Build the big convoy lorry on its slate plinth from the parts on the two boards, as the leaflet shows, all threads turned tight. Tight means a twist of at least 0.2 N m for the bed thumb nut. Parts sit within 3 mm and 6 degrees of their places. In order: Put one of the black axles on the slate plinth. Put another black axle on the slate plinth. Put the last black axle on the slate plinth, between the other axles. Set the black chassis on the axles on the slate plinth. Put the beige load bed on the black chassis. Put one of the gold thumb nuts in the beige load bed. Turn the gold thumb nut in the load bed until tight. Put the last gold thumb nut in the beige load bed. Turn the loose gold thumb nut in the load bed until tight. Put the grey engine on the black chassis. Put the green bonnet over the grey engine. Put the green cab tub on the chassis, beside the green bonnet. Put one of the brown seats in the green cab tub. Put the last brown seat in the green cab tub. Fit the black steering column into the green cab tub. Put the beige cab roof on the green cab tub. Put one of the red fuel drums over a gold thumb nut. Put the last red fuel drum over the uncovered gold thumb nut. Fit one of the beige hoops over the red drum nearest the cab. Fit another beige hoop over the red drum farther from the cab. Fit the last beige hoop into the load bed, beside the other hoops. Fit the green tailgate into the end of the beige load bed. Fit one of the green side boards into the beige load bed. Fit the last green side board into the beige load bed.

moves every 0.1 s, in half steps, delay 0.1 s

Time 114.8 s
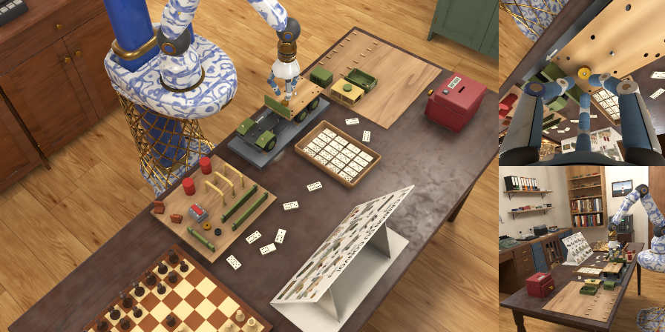C553 R507807556495600492594502465026t500479646i521509646m485513645e451690573

R454466419503494500500m495499501
R443492399503492500500t500499500
R440498396500490500500
R440500396500490500500m499499500
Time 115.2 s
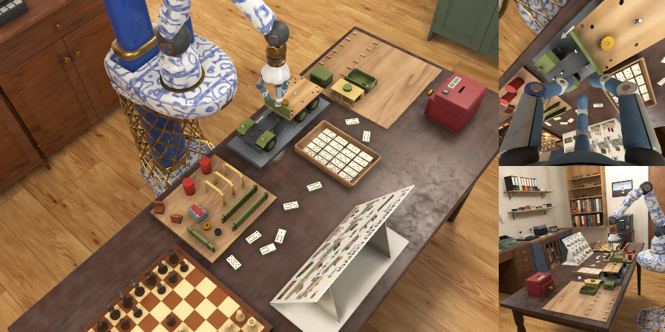C553 R496803537496600494596502471030t500477647i520511646m481512646e443688568

R440500399501492499500
R438500398503492500500
R438498398501490501500
R441500398500490500500
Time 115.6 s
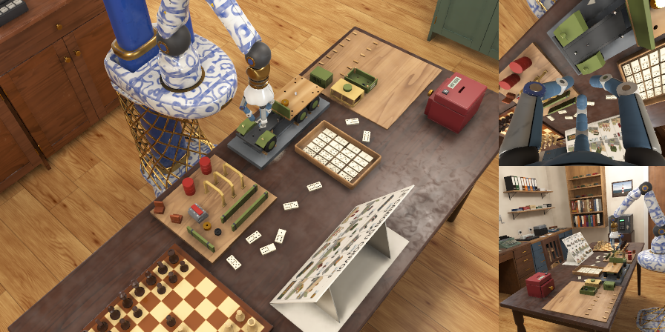C553 R483803516497600496597502478030t500477647i520511646m480511646e440688562

R441500398500492500500
R440500396501492499500
R440500396501490499500
R440500399500490500500
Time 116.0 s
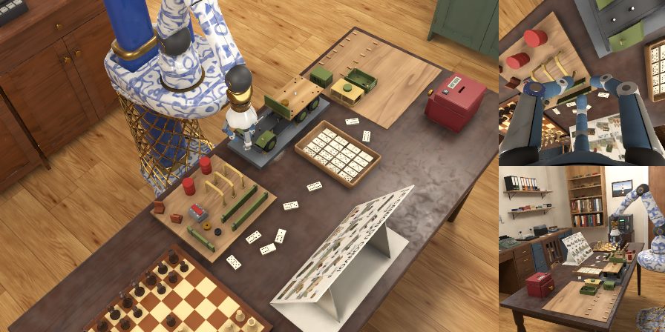C553 R471803494499600498599501484030t500477647i520511646m480511646e439691552

R440500399500492500500
R441500398501492499500
R440502396501492499500
R441510398500490500500
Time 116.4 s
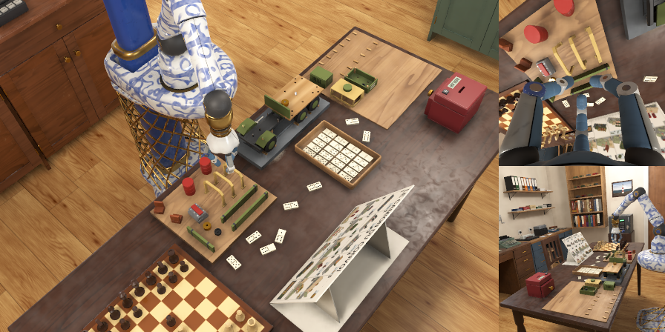C553 R458803472499600499600500491030t500477647i520511646m480511646e438697538

R444524404500490500500
R454552419500492500500
R462582436499496499500
R471598450499496499500
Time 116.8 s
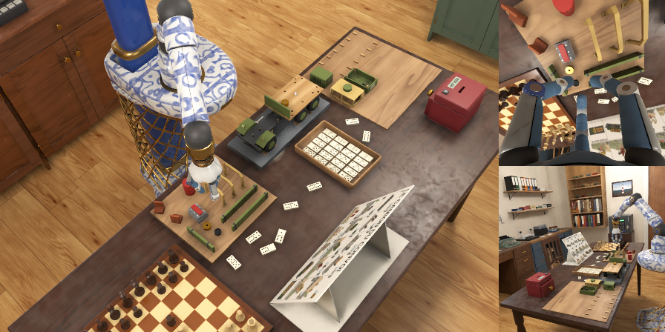C553 R448813455500600501600500496030t500477647i520511646m480511646e436708523

R478600460
R486584472
R492560480497498500500
R496530490
